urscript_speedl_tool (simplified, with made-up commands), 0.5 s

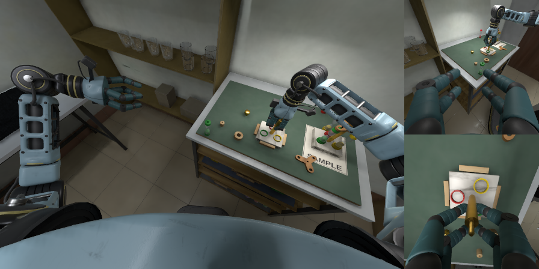R 301 461 349, -2 100 2, -38 1 -93, 10, tips 19 -12 131, 19 14 131, -19 6 128, -19 -4 128. L -214 303 349, 88 41 25, 30 -5 -95, 39, tips 19 28 131, 19 -27 131, -19 -27 131, -19 27 131. Base. Camera 552, 0 84 54, 100 0 0

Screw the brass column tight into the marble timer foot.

right: speedl(in_tool([0.018, -0.032, -0.001, 0.00, 0.01, 2.06]), a=5)
right: rq_move(255)
right: set_thumb([0.000, -0.002, 0.000])
right: set_index([0.000, 0.002, 0.002])
right: set_middle([0.000, 0.002, 0.002])
right: set_ring([0.000, -0.004, 0.001])
left: speedl(in_tool([0.000, 0.000, 0.000, 0.00, 0.00, 0.00]), a=5)
left: rq_move(168)
left: set_thumb([0.000, 0.000, 0.000])
left: set_index([0.000, 0.000, 0.000])
left: set_middle([0.000, 0.000, 0.000])
left: set_ring([0.000, 0.000, 0.000])
set_base([0.000, 0.000, 0.000])
